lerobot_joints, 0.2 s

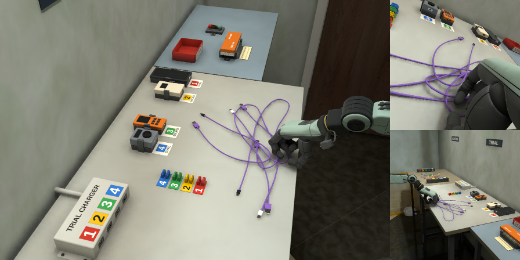R joints 36 -2 87 -13 -46 31, 482 -310 852, 14 0 -99, 51 -86 7, 6, tips 22 38 129, 24 74 131, 8 52 89, -13 48 80. Torso joints 825. Base. Camera 952 418 1620, -20 -76 -62, -97 26 1
{"j1.pos": 36.5, "j2.pos": -1.7, "j3.pos": 87.3, "j4.pos": -13.2, "j5.pos": -45.9, "j6.pos": 30.5, "grip.pos": 5, "thumb_x.pos": 22.4, "thumb_y.pos": 38.4, "thumb_z.pos": 129.0, "index_x.pos": 24.1, "index_y.pos": 74.0, "index_z.pos": 130.5, "middle_x.pos": 8.3, "middle_y.pos": 52.5, "middle_z.pos": 89.2, "ring_x.pos": -13.3, "ring_y.pos": 48.3, "ring_z.pos": 79.9, "t1.pos": 825.1, "forward.pos": 0.0, "left.pos": 0.0, "turn_left.pos": 0.0}

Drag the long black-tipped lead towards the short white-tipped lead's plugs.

{"j1.pos": 36.5, "j2.pos": -1.6, "j3.pos": 86.7, "j4.pos": -13.4, "j5.pos": -45.3, "j6.pos": 30.8, "grip.pos": 5, "thumb_x.pos": 22.3, "thumb_y.pos": 38.0, "thumb_z.pos": 129.0, "index_x.pos": 24.1, "index_y.pos": 74.1, "index_z.pos": 130.6, "middle_x.pos": 8.3, "middle_y.pos": 52.5, "middle_z.pos": 89.3, "ring_x.pos": -13.3, "ring_y.pos": 48.3, "ring_z.pos": 80.5, "t1.pos": 825.1, "forward.pos": 0.0, "left.pos": 0.0, "turn_left.pos": 0.0}
